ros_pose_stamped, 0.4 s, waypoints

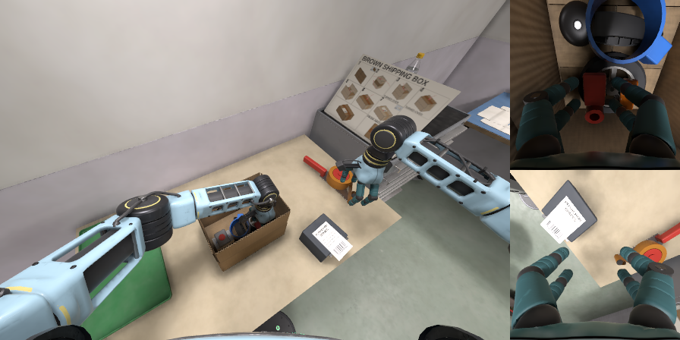R 464 -309 241, -1 0 -100, 100 0 -1, 69, tips 19 -43 131, 19 42 131, -19 43 131, -19 -43 131. L 445 -29 50, 0 0 -100, 86 51 0, 43, tips 19 30 131, 19 -30 131, -19 -30 131, -19 29 131. Base. Head 0 50. Camera 132 -2 730, 65 0 -76, 0 -100 0
right_pose: {position: {x: 0.4644, y: -0.3087, z: 0.2406}, orientation: {x: -0.707, y: -0.707, z: 0.002, w: 0.002}}
right_gripper: {position: 0.0692}
right_thumb: {thumb_x: 0.0187, thumb_y: -0.0431, thumb_z: 0.1311}
right_index: {index_x: 0.0186, index_y: 0.0423, index_z: 0.1313}
right_middle: {middle_x: -0.0186, middle_y: 0.0427, middle_z: 0.1312}
right_ring: {ring_x: -0.0186, ring_y: -0.0428, ring_z: 0.1314}
left_pose: {position: {x: 0.4446, y: -0.0291, z: 0.0498}, orientation: {x: -0.493, y: -0.870, z: 0.000, w: 0.002}}
left_gripper: {position: 0.0434}
left_thumb: {thumb_x: 0.0188, thumb_y: 0.0298, thumb_z: 0.1308}
left_index: {index_x: 0.0186, index_y: -0.0298, index_z: 0.1309}
left_middle: {middle_x: -0.0186, middle_y: -0.0299, middle_z: 0.1310}
left_ring: {ring_x: -0.0186, ring_y: 0.0294, ring_z: 0.1311}
base: {forward: 0.0000, left: 0.0000, turn_left: 0.000}
head: {pan: 0.000, tilt: 0.865}

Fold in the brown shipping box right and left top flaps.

right_pose: {position: {x: 0.4646, y: -0.3091, z: 0.2404}, orientation: {x: -0.707, y: -0.707, z: 0.002, w: 0.002}}
right_gripper: {position: 0.0695}
right_thumb: {thumb_x: 0.0187, thumb_y: -0.0436, thumb_z: 0.1313}
right_index: {index_x: 0.0186, index_y: 0.0430, index_z: 0.1312}
right_middle: {middle_x: -0.0186, middle_y: 0.0433, middle_z: 0.1309}
right_ring: {ring_x: -0.0186, ring_y: -0.0430, ring_z: 0.1314}
left_pose: {position: {x: 0.4486, y: -0.0212, z: 0.0946}, orientation: {x: -0.489, y: -0.873, z: 0.002, w: 0.002}}
left_thumb: {thumb_x: 0.0188, thumb_y: 0.0299, thumb_z: 0.1304}
left_index: {index_x: 0.0186, index_y: -0.0307, index_z: 0.1306}
left_middle: {middle_x: -0.0186, middle_y: -0.0306, middle_z: 0.1309}
left_ring: {ring_x: -0.0186, ring_y: 0.0301, ring_z: 0.1308}
base: {forward: 0.0000, left: 0.0006, turn_left: -0.001}
